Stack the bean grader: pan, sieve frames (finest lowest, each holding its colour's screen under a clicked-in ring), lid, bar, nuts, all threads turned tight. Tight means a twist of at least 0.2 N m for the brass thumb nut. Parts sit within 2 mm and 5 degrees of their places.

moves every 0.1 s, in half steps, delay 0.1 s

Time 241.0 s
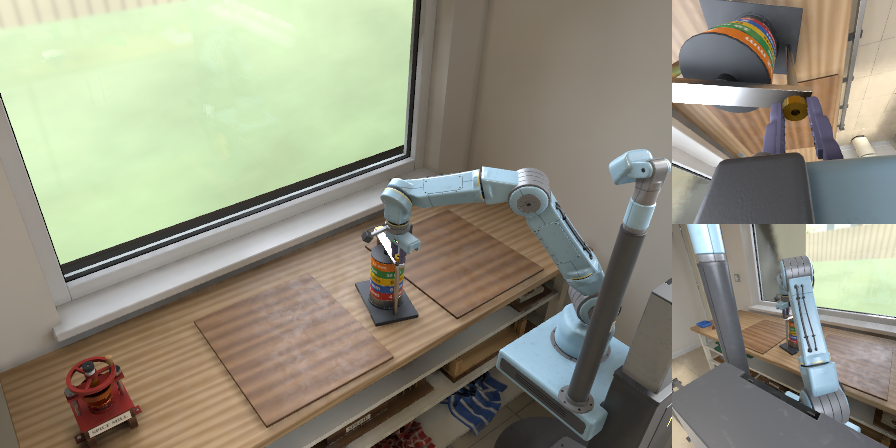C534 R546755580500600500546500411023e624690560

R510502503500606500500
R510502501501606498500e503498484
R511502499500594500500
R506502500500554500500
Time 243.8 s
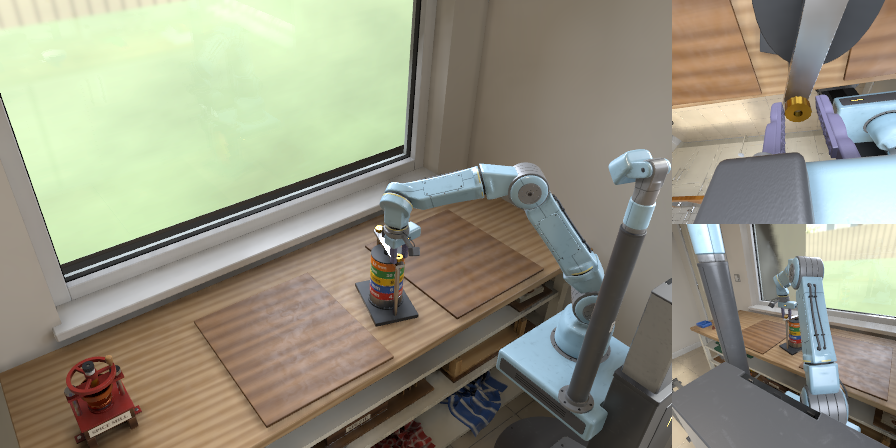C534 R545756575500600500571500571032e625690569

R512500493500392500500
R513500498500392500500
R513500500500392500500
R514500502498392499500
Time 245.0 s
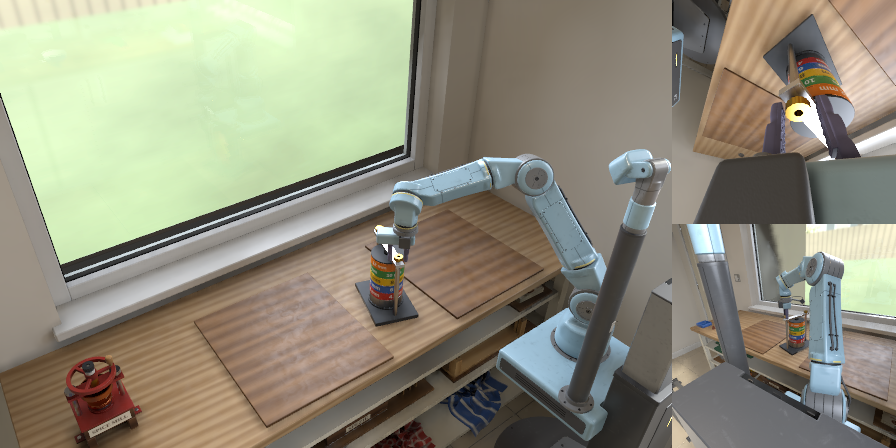C534 R550756577500600500400500506032e631690582

hold
hold
hold
hold
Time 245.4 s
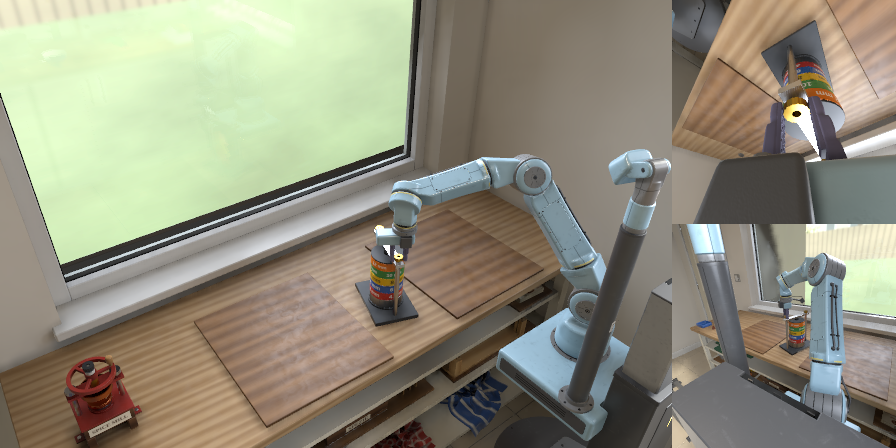C534 R550756578500600500400500497025e631691584

R500500500500514500500
R499500496500552500500
R498500493502588501500
R497500491502604501500
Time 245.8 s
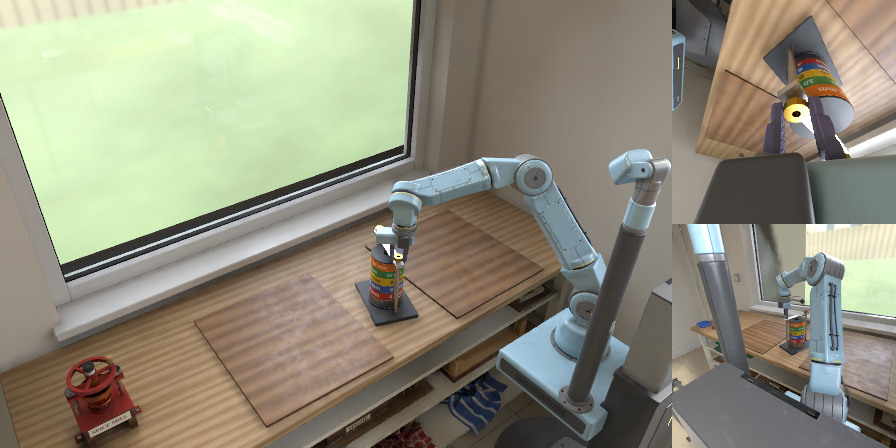C534 R550756577500600500403500523025e630690583

R496500493500604500500
R494500494500602500500
R493500496502606501500
R492500498502606499500
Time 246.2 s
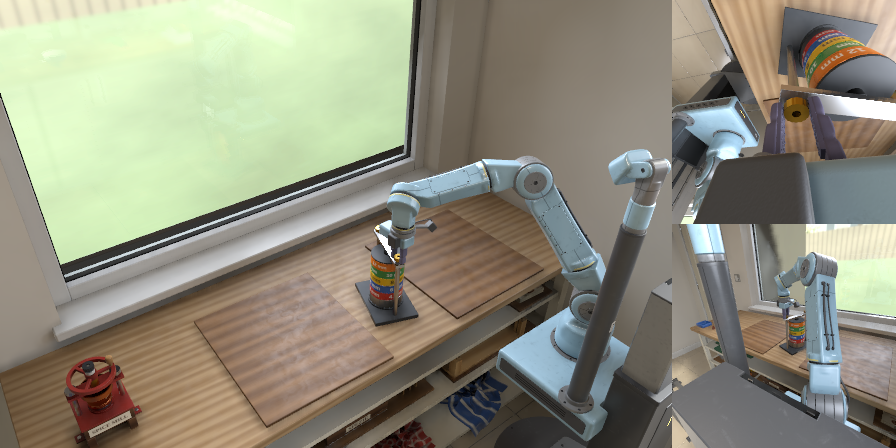C534 R549756575500600500447500585025e629689577

R492500500501606498500
R491500501500604500500
R491500501502608499500
R493500504501610498500
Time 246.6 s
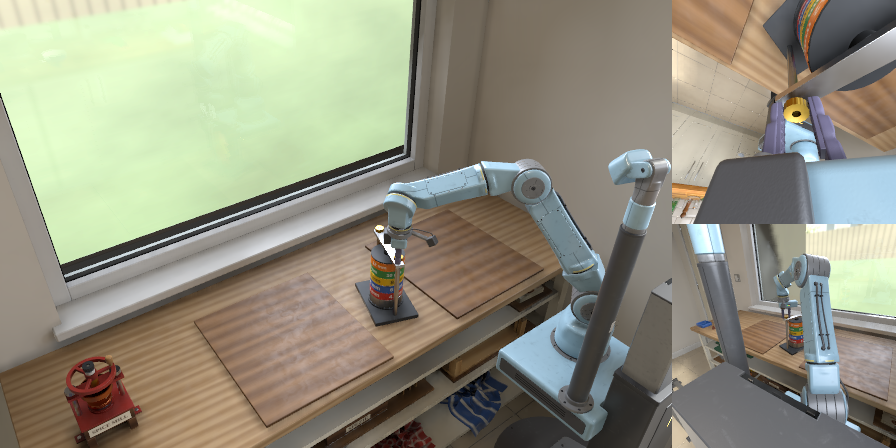C534 R546756575500600500524500597025e627689573

R494500506501610498500
R494500506501610498500
R495500509501610498500
R497500510501610498500
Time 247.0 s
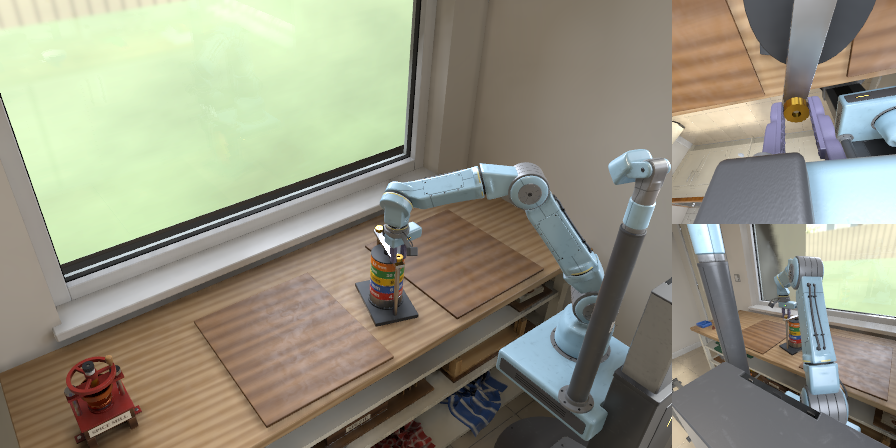C534 R544756576500600500588500548025e625690568

R499500510501610498500
R501500509501610498500
R503500509501610498500
R506500508501610498500
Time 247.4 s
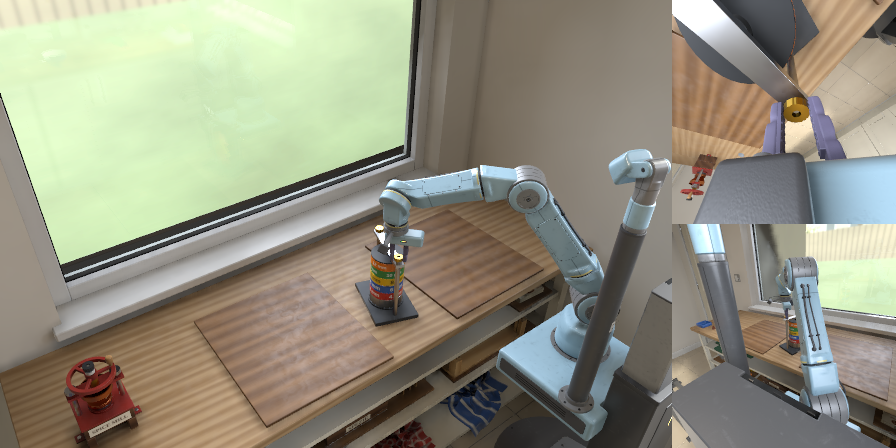C534 R544756579500600500595501468025e624690564

R506502506500610500500
R509502505498610499500
R510502503498608499500
R510502501500612500500
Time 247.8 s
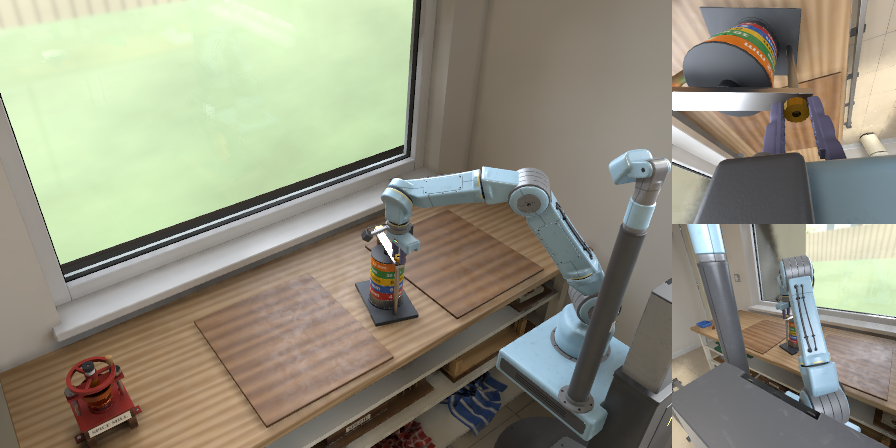C534 R546756581500600500540500409025e624690560

R511502499498610499500
R509502499498608499500e503498482
R507502498500578500500e502498488
R502502499500538500500
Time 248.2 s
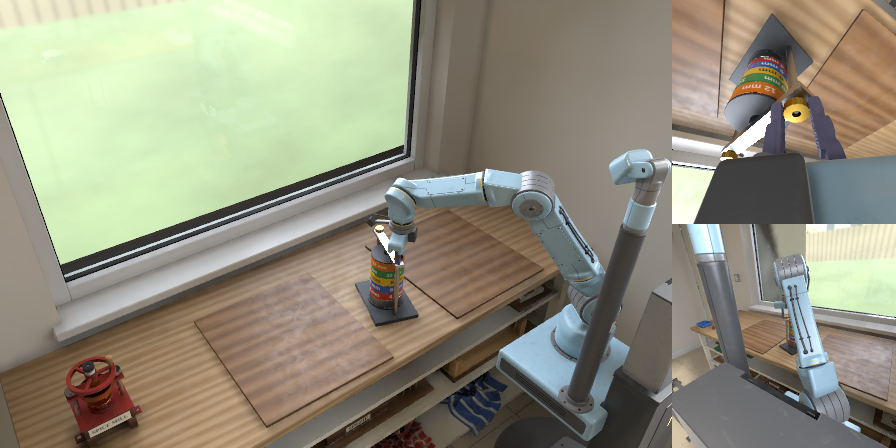C534 R549756580500600500463500407025e625689555

hold
hold
R498502501500498500510
R498502501500500500507
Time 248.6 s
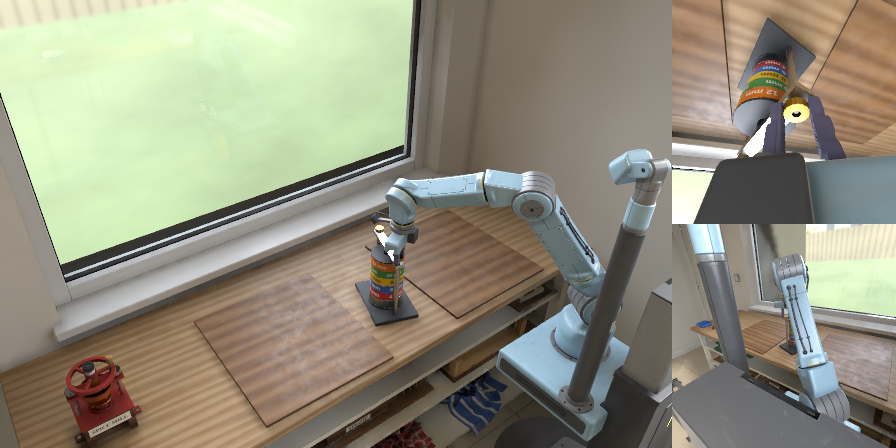C534 R549756580500600500455500411025e625689554

hold
hold
R500498500500492500500
R499500502500468500500
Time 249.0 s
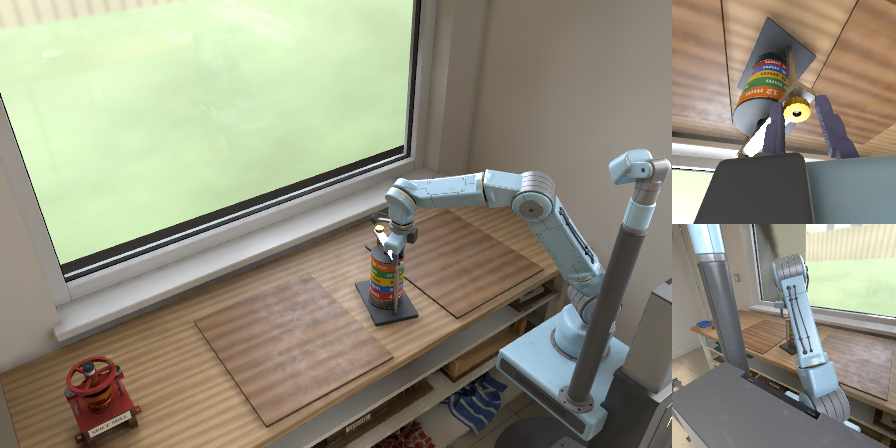C534 R549756581500600500455500411032e625689554

R496500505500440500500
R492500506500416500500
R487500502500400500500
R486500498498394499500
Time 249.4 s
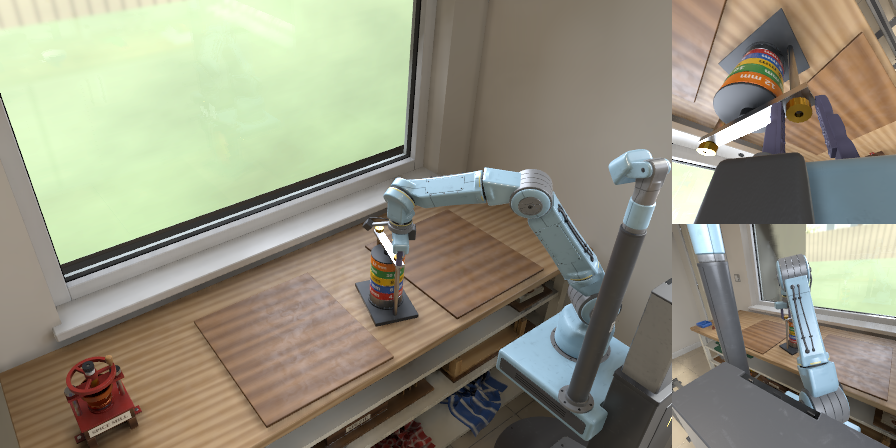C534 R547756581500600500504500400032e625689557

R487500494498394499500
R490500493500392500500
R491500489500392500500
R491500489500390500500
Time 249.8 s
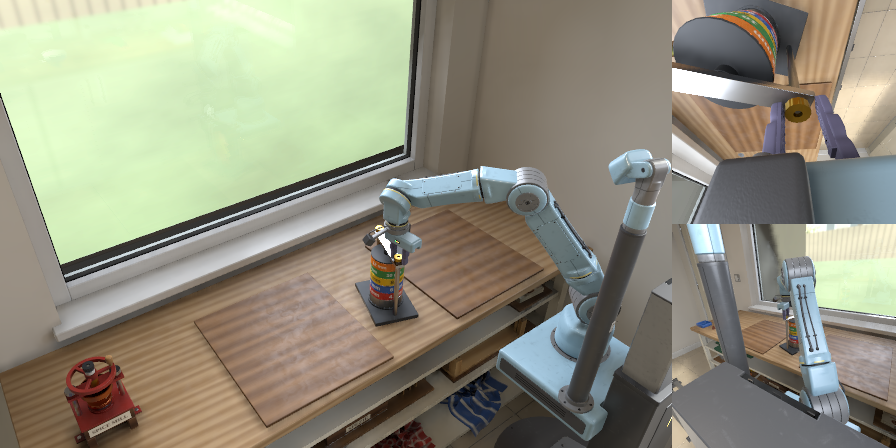C534 R545756580500600500575500434032e623690562

R493500488499388502500
R498500485500388500500
R502500486500388500500
R504500487500390500500
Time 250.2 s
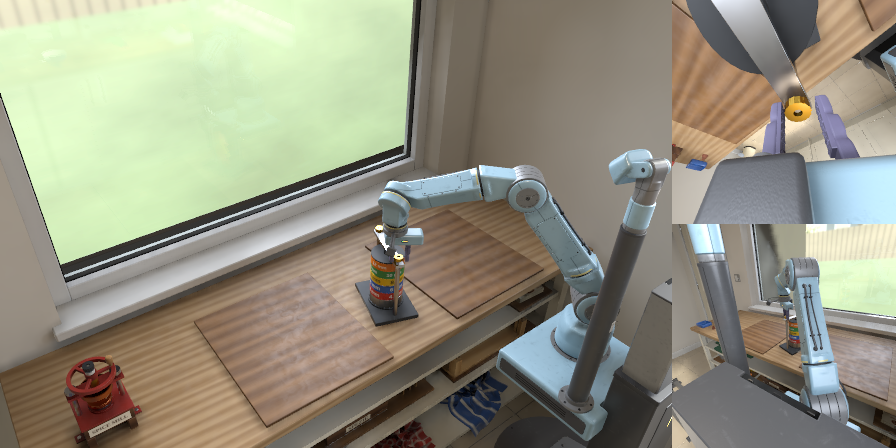C534 R544756577500600500599500512032e624691566

R508498488500390500500
R508498488500394500500
R509500490500394500500
R512502493498392499500
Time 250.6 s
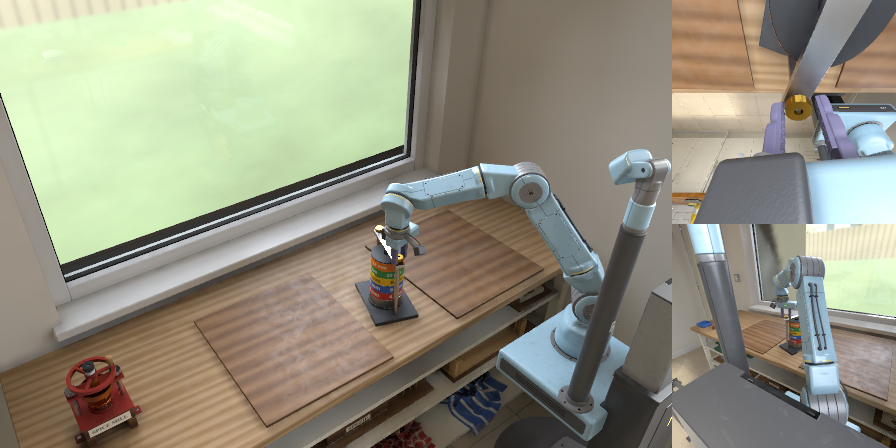C534 R545756574500600500559500581032e625690569

R514500496500392500500
R515500500500392500500
R514500502500392500500
R513500506500394500500
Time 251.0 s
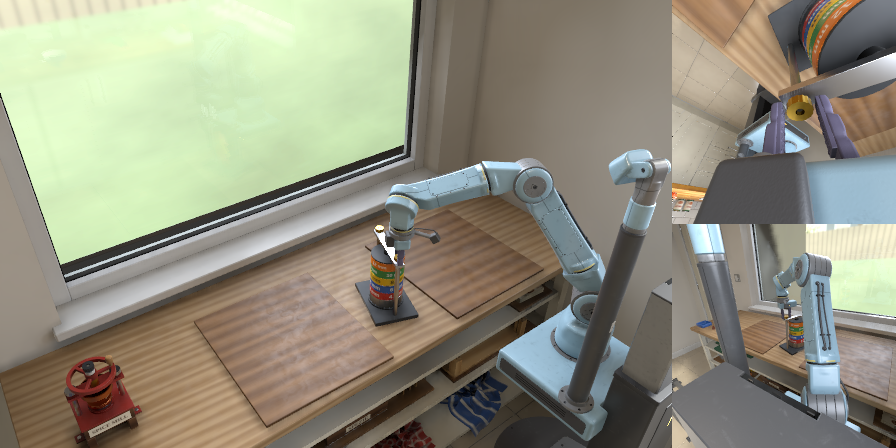C534 R548756574500600500481500598032e628689573

R513500506500396500500
R510500507498398499500e510502530
R507500511498396499500e507506533
R505502512500402500500
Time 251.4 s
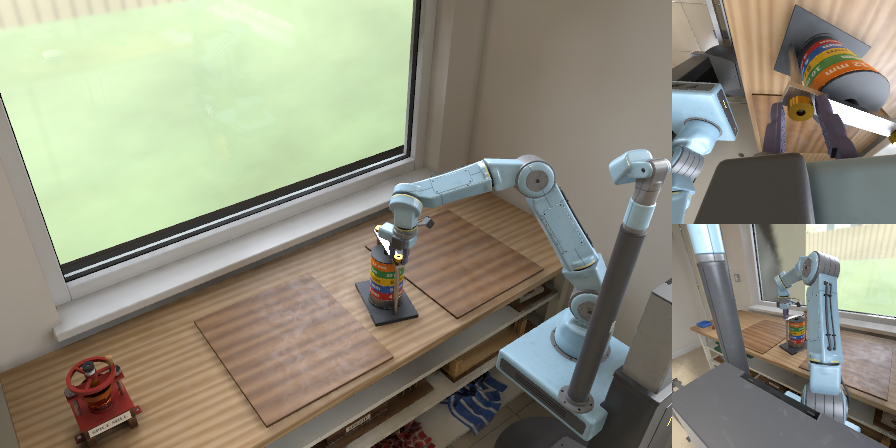C534 R551756575500600500417500556032e630689579

R501500511500412500500
R497500510500428500468
R496500505500460500500
hold
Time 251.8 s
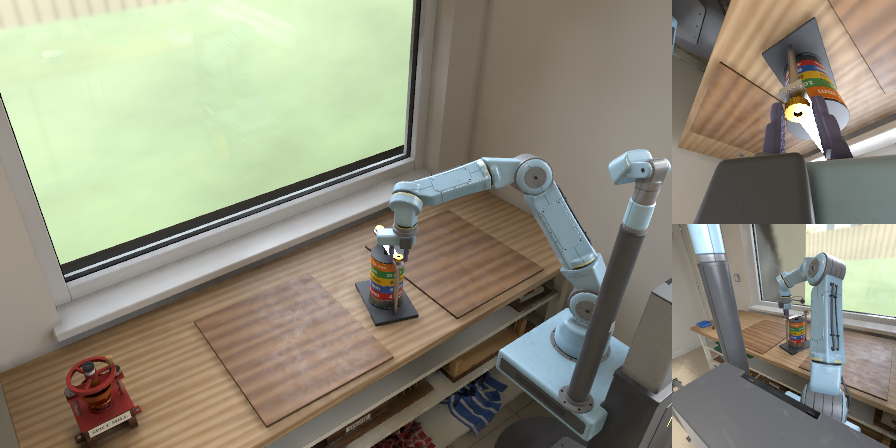C534 R550756578500600500400500499026e631690583

hold
hold
hold
R502500499500508500500
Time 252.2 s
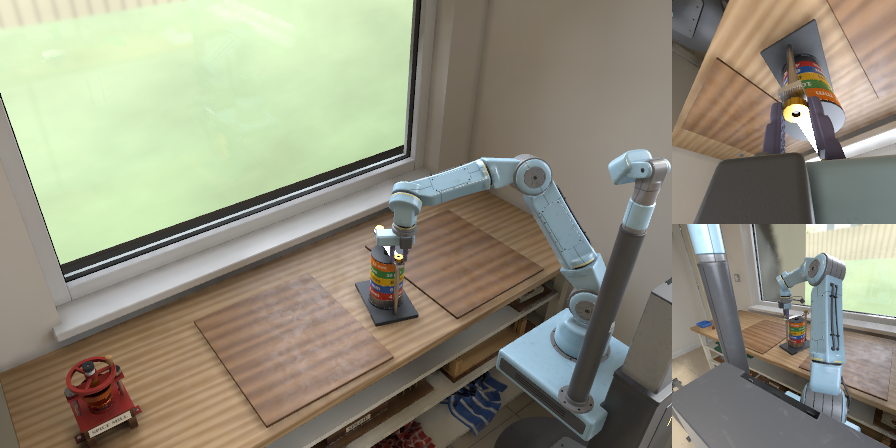C534 R550756578500600500400500497024e631691584

R502500494500544500500
R501500490500584500500
R499500489500602500500
R497500489500608500500
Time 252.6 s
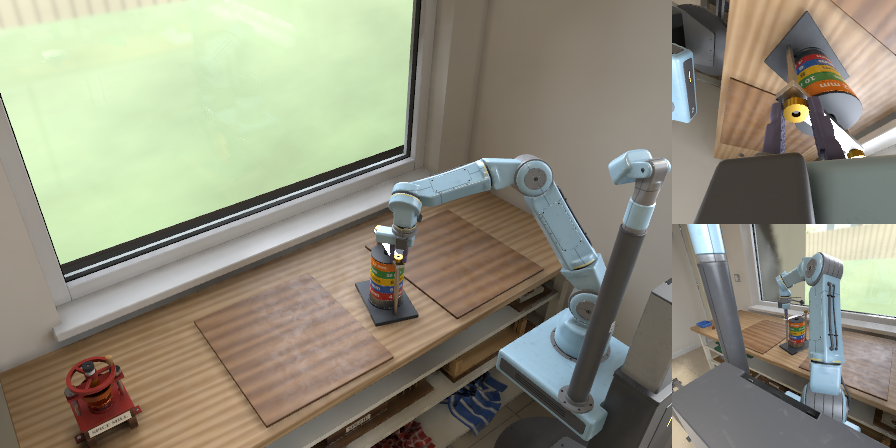C534 R550756577500600500407500537024e630690582

R495500490500608500500
R494500492500608500500
R494500494500606500500
R493500496500608500500
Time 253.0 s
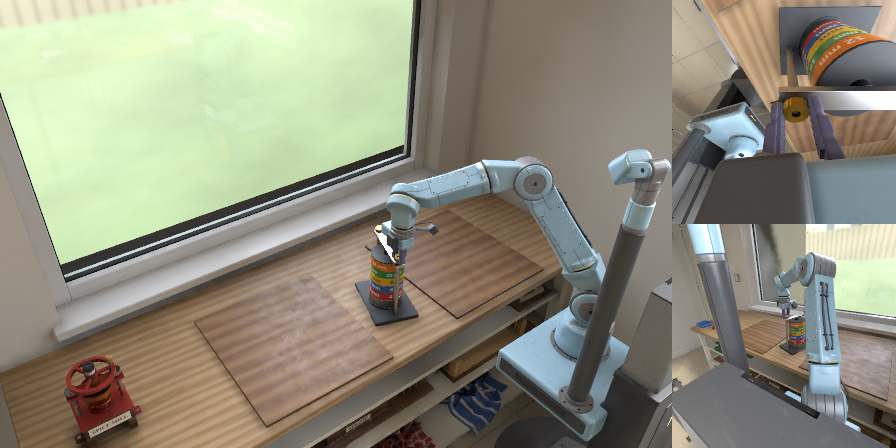C534 R548756575500600500461500592024e629689576

R490500497500608500500
R490500499500610500500
R491500501500610500500
R491500503501612498500
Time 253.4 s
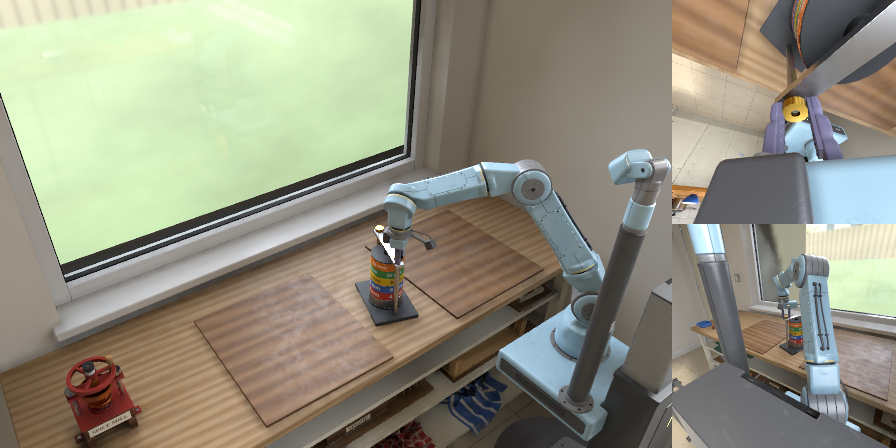C534 R546756575500600500539500592023e627689572

R492500506501612498500
R495500509500610500500
R497500510500610500500
R499500510501610498500
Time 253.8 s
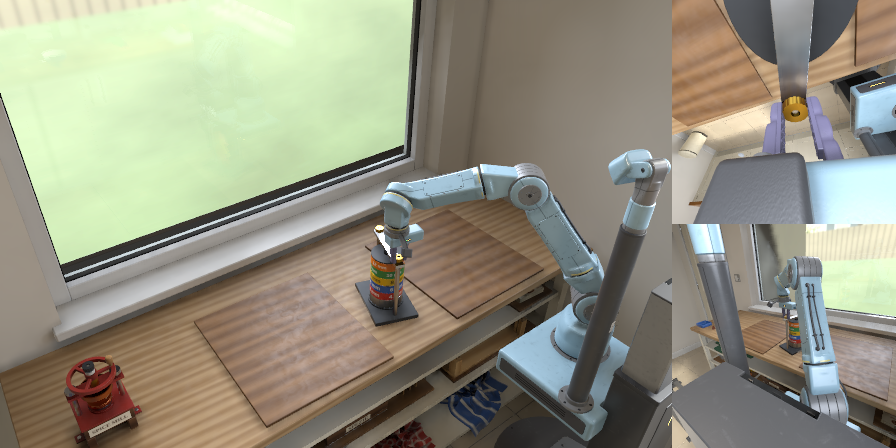C534 R544756577500600500594500533023e625690567

R501500511501610498500
R503500511500612500500
R507500511501608498500
R510500509501610498500
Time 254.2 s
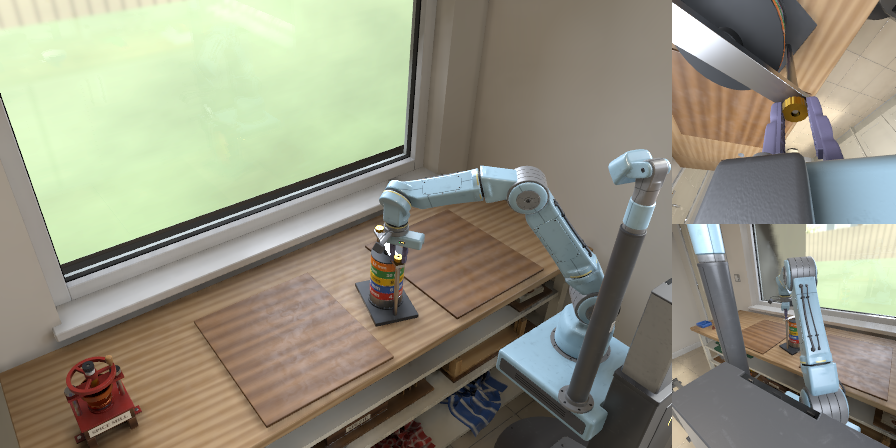C534 R545756579500600500588500453023e624690564

R510500507501610498500
R513500506501610498500e504496487
R513500504501608498500e505496485
R514500502501608498500
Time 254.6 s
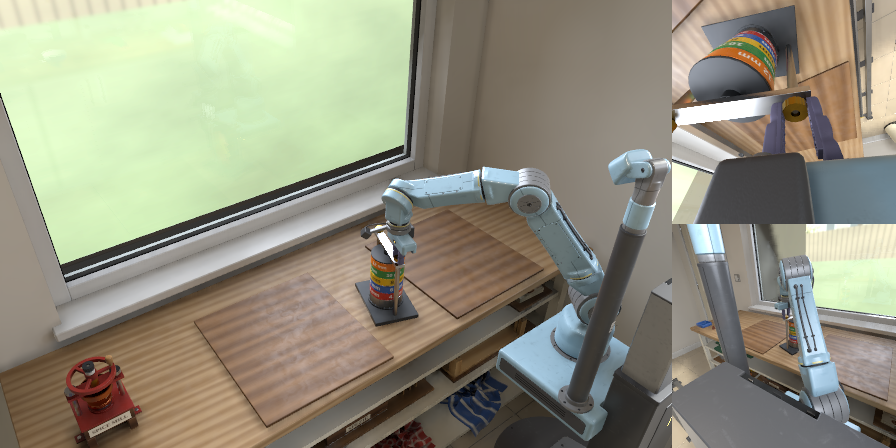C534 R546756580499600500525500403023e624690560

R515500498499610498500
R513500498499588498500
R509500499501546498500
hold
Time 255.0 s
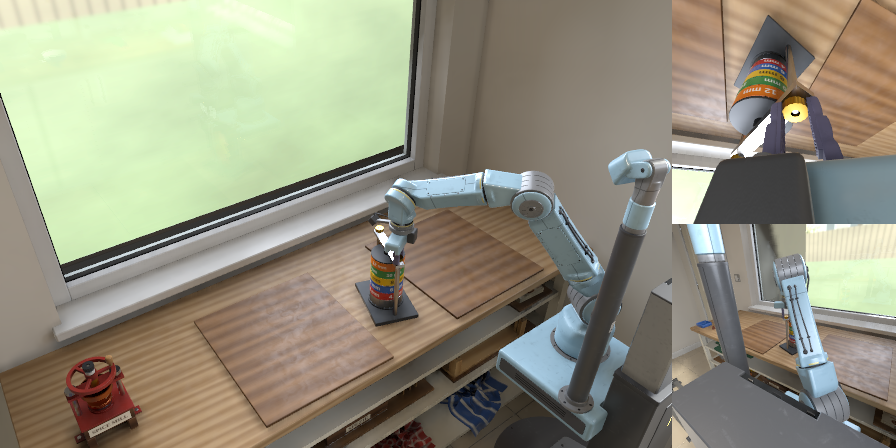C534 R548756580500600500456500410023e625689555

hold
R504500499500498500510
R504500499500498500509
hold
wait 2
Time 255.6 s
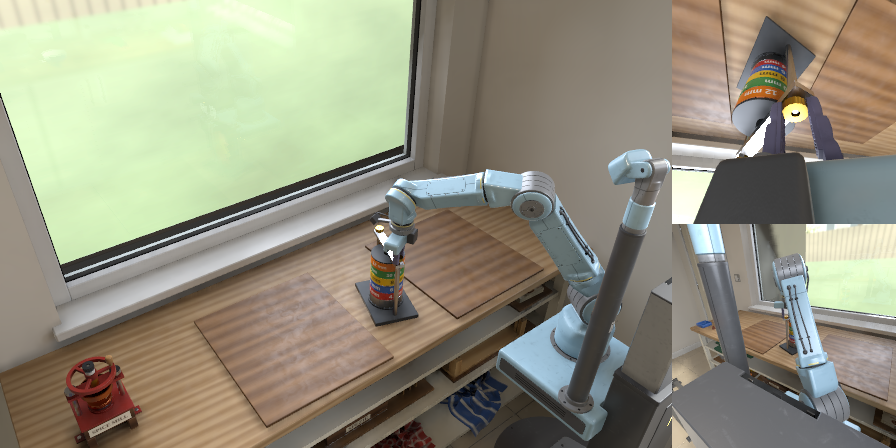C534 R548756580499600500454500411023e625689554

hold
R499500502501496498500
R496500505500474500500
R493502508500446500500
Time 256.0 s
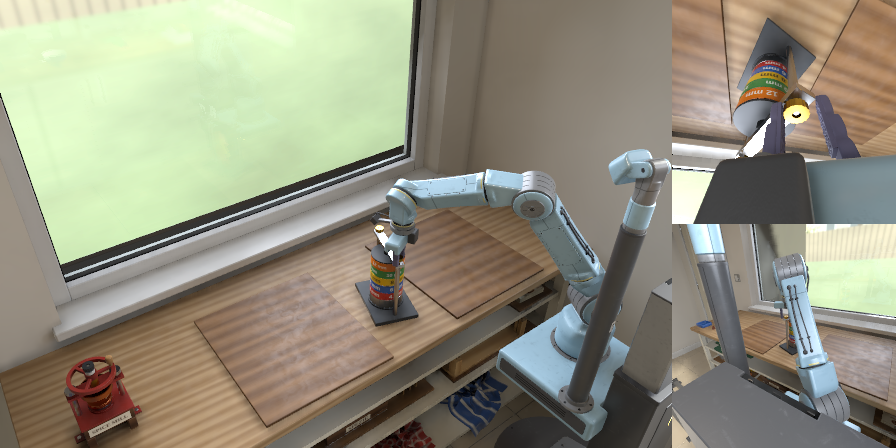C534 R549756580500600500456500410032e625689554

R490500505500420500500
R487500500498404499500
R486500498498396499500
R486500498500392500500
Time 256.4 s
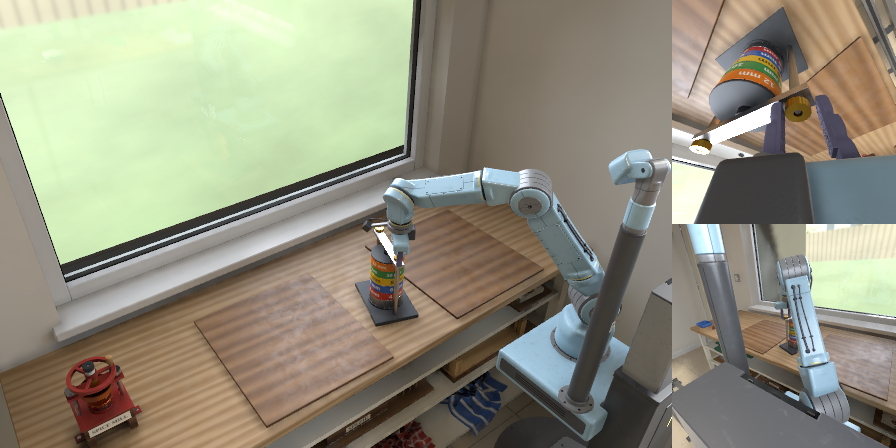C534 R547756581500600500510500400032e624690559

R488500492500392500500
R490500491500392500500
R493500489499392502500
R494500486500390500500
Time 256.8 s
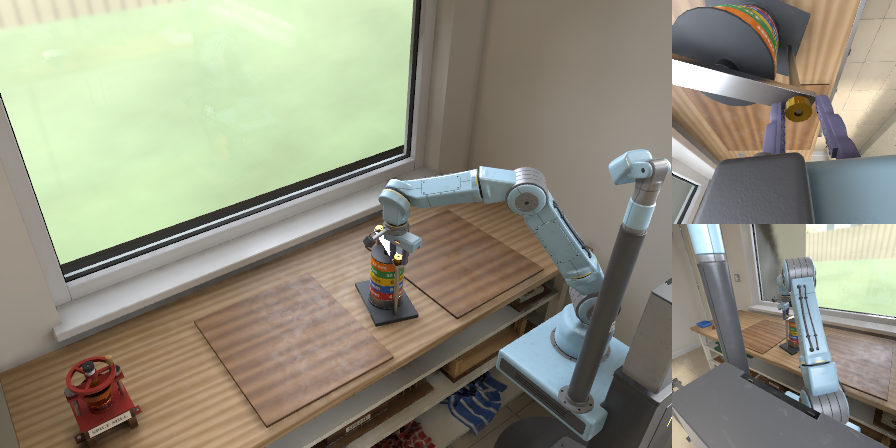C534 R544756580500600500579500439032e623691563

R496500484500388500500
R500500485500386500500
R505500489500388500500
R506500487500390500500
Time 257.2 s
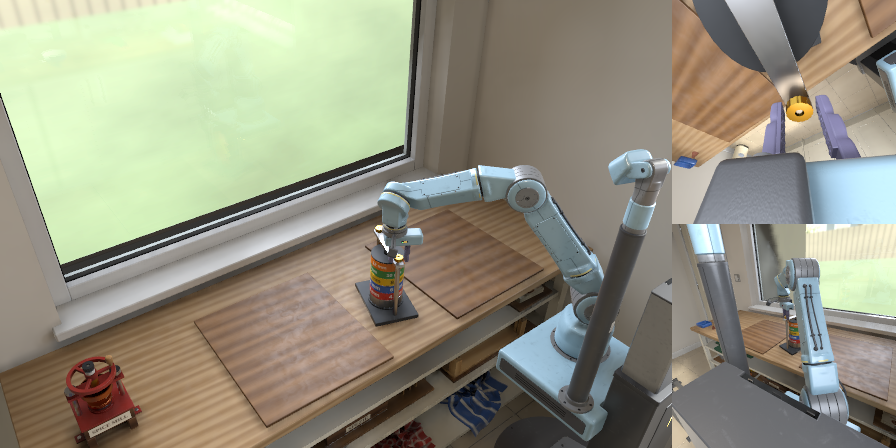C534 R544756577500600500598500519032e624691567

R508500488500390500500
R511498491500390500500
R512500493498392499500
R514500496500392500500
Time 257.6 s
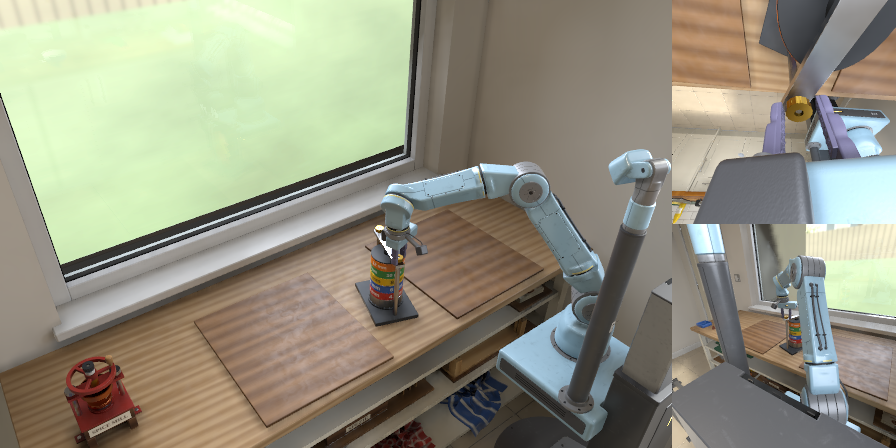C534 R545756574500600500552500586032e626690570

R513500498500392500500
R515500500500394500500
R513502506500394500500
R513500506500396500500
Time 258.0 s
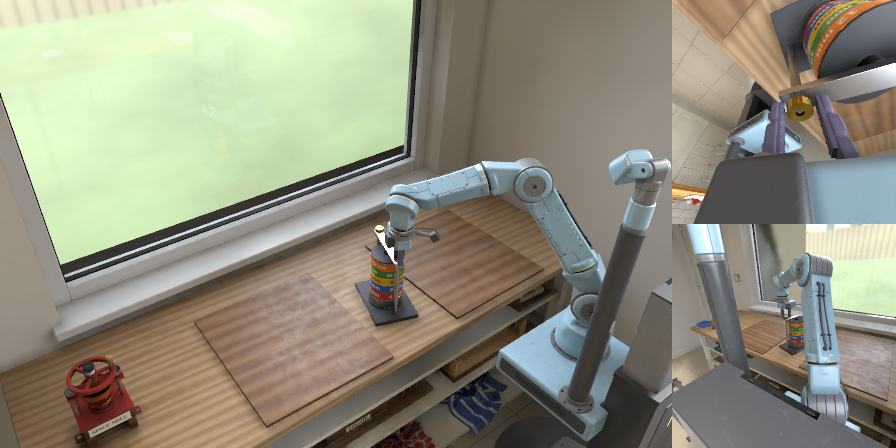C534 R548756574500600500473500596032e629689574

R510500507500396500500e510502530
R507500511498396499500
R505500512498400499500
R501500511500412500500
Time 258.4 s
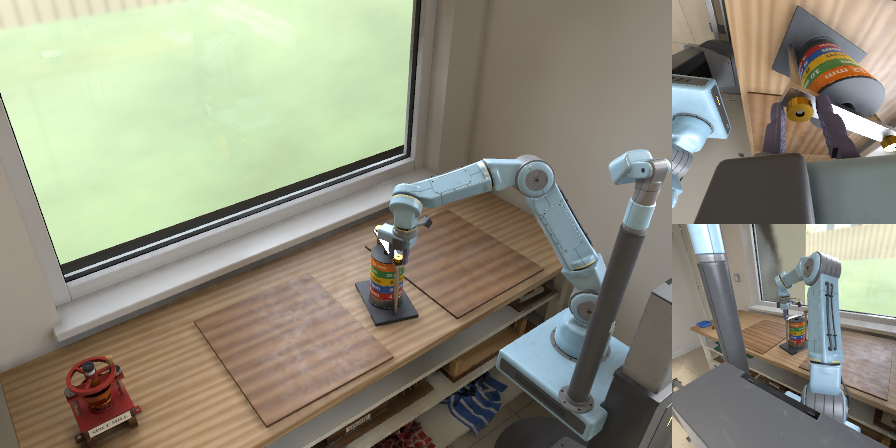C534 R550756576500600500413500549032e631689580

R497500510500426500468
R496500507500456500500
R499500502500486500500
hold
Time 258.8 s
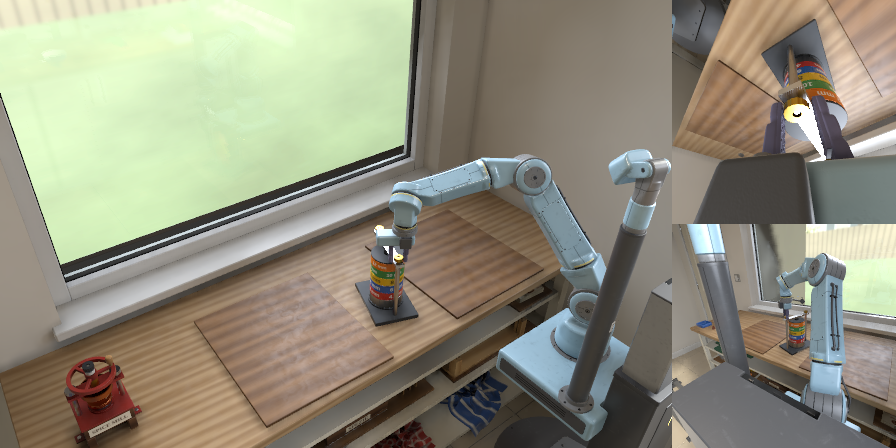C534 R550756578500600500400500498026e630691584

R500500500
hold
R500500500500506500500
R499500496500540500500
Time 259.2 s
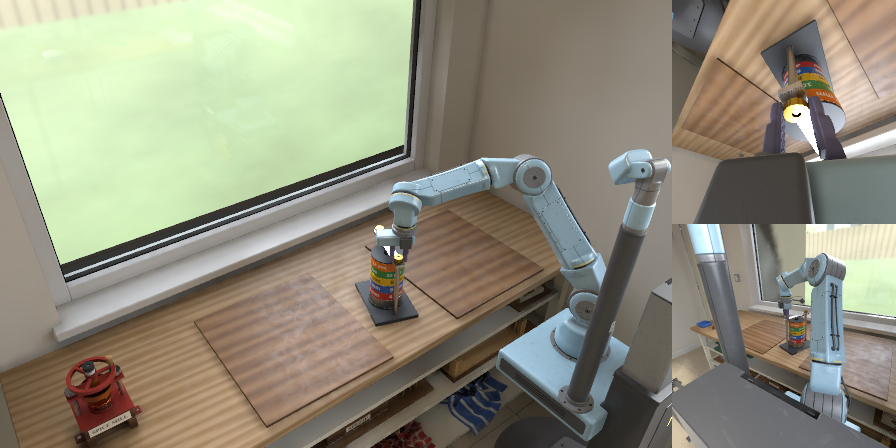C534 R550756578500600500400500497025e630691584

R499500491500580500500
R497500491500600500500
R495500490500604500500
R494500492500604500500
